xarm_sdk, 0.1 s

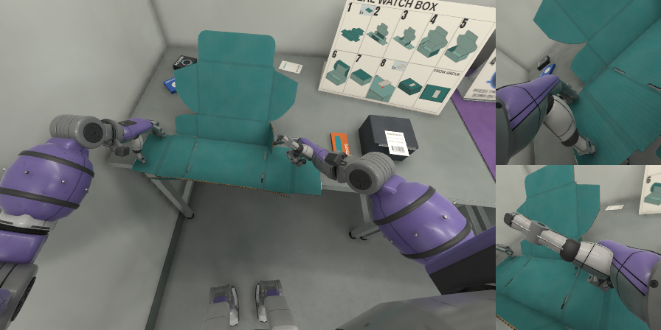R 375 -121 908, 4 75 -66, 99 -14 -9, 41, tips 123 19 41, 29 110 121, 5 40 64, -10 37 59. L 495 251 866, 2 0 -100, -90 43 -2, 86, tips 15 4 124, 21 -98 126, 4 -97 125, -12 -98 121. Base. Head -6 60. Camera 101 -8 1389, 50 -5 -87, -10 -99 0
right.set_servo_cartesian([375.3, -121.3, 907.6, -172.1, -47.9, 76.2])
right.set_gripper_position(363)
right.move_thumb(123.2, 18.7, 41.3)
right.move_index(28.8, 109.7, 121.5)
right.move_middle(5.2, 39.7, 64.1)
right.move_ring(-9.7, 37.3, 59.1)
left.set_servo_cartesian([494.7, 251.3, 866.2, -179.0, 0.4, -115.5])
left.set_gripper_position(762)
left.move_thumb(15.2, 3.6, 123.8)
left.move_index(21.2, -97.5, 125.6)
left.move_middle(3.9, -97.3, 125.0)
left.move_ring(-12.4, -97.6, 121.4)
base.move(0.0, 0.0, 0.0)
head.move(-5.8, 60.2)

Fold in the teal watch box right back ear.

right.set_servo_cartesian([378.3, -108.0, 905.6, -172.2, -47.6, 75.8])
right.move_thumb(123.5, 18.9, 41.8)
right.move_index(28.8, 110.5, 121.0)
right.move_middle(5.2, 39.7, 64.0)
right.move_ring(-9.7, 37.3, 59.0)
left.set_servo_cartesian([491.9, 251.6, 855.6, -179.7, 0.1, -115.4])
left.set_gripper_position(626)
left.move_thumb(16.2, -2.9, 125.3)
left.move_index(21.1, -96.7, 125.1)
left.move_middle(3.8, -95.1, 125.8)
left.move_ring(-12.4, -97.4, 121.4)
